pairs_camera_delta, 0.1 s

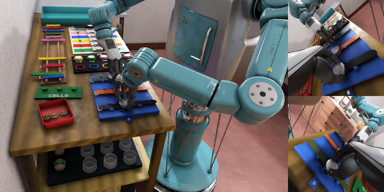R -122 -89 896, -11 81 57, 51 54 -67, 27, tips 15 27 123, 24 68 124, 6 71 124. L -64 18 766, -11 81 57, 51 54 -67, 36, tips 15 -21 124, 24 -72 125, 6 -72 125. Base. Camera 1297, 11 -81 -57

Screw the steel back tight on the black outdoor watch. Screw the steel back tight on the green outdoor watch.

R: position x=+0 y=+0 z=+0 grip=-15 thumb thumb_x=+1 thumb_y=+8 thumb_z=-2 index index_x=-1 index_y=-3 index_z=-1 middle middle_x=+0 middle_y=-4 middle_z=-2 | L: position x=+0 y=+1 z=+1 rotation rx=+0.0 ry=-0.1 rz=-0.1 grip=-15 thumb thumb_x=+2 thumb_y=-24 thumb_z=-6 index index_x=-2 index_y=+12 index_z=-2 middle middle_x=+0 middle_y=+11 middle_z=-3 | base forward=+0 left=+0 turn_left=+0.0
